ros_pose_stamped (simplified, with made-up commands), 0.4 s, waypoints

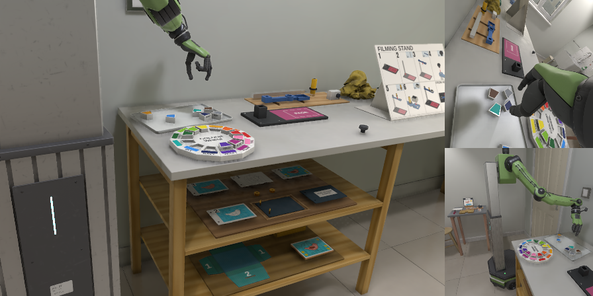R 383 -621 158, -8 2 -100, -53 -85 2, 28, tips 15 17 124, 15 76 126, 6 44 74, -10 40 66. Base. Camera -940 90 488, 78 -49 -38, -51 -86 6
pose: {position: {x: 0.3834, y: -0.6214, z: 0.1577}, orientation: {x: 0.961, y: -0.274, z: -0.040, w: 0.000}}
gripper: {position: 0.0276}
thumb: {thumb_x: 0.0153, thumb_y: 0.0173, thumb_z: 0.1243}
index: {index_x: 0.0148, index_y: 0.0763, index_z: 0.1255}
middle: {middle_x: 0.0061, middle_y: 0.0435, middle_z: 0.0740}
ring: {ring_x: -0.0100, ring_y: 0.0404, ring_z: 0.0658}
base: {forward: 0.0000, left: 0.0000, turn_left: 0.000}

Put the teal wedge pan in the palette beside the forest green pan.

pose: {position: {x: 0.3833, y: -0.6216, z: 0.0456}, orientation: {x: 0.961, y: -0.274, z: -0.032, w: -0.004}}
gripper: {position: 0.0283}
thumb: {thumb_x: 0.0154, thumb_y: 0.0173, thumb_z: 0.1243}
index: {index_x: 0.0149, index_y: 0.0765, index_z: 0.1255}
middle: {middle_x: 0.0061, middle_y: 0.0437, middle_z: 0.0740}
ring: {ring_x: -0.0100, ring_y: 0.0404, ring_z: 0.0659}
